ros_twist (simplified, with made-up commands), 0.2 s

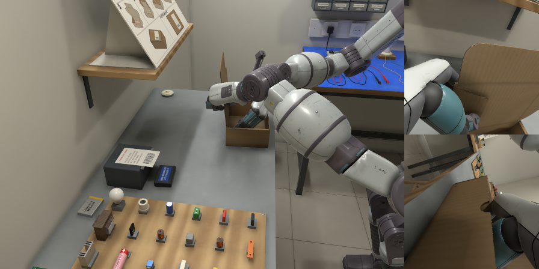R 669 5 823, 66 20 -72, -9 98 19, 16, tips 20 41 153, 30 79 155, 6 76 155. L 716 40 944, -3 -71 -70, -99 -6 11, 7, tips 22 -47 150, 30 -73 152, 6 -76 152. Base. Camera 626 1035 1467, 14 -82 -55, -99 -17 -1

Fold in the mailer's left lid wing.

right_twist: {linear: {x: 0.000, y: 0.000, z: 0.000}, angular: {x: 0.00, y: 0.00, z: 0.00}}
right_gripper: {position: 0.023}
right_thumb: {thumb_x: 0.010, thumb_y: -0.007, thumb_z: 0.000}
right_index: {index_x: 0.000, index_y: -0.006, index_z: -0.001}
right_middle: {middle_x: 0.000, middle_y: 0.000, middle_z: 0.000}
left_twist: {linear: {x: -0.009, y: 0.001, z: -0.001}, angular: {x: 0.00, y: 0.00, z: 0.00}}
left_gripper: {position: 0.000}
left_thumb: {thumb_x: 0.000, thumb_y: -0.016, thumb_z: -0.005}
left_index: {index_x: 0.000, index_y: 0.004, index_z: 0.001}
left_middle: {middle_x: 0.000, middle_y: 0.006, middle_z: -0.005}
cmd_vel: {linear: {x: 0.000, y: 0.000}, angular: {z: 0.00}}
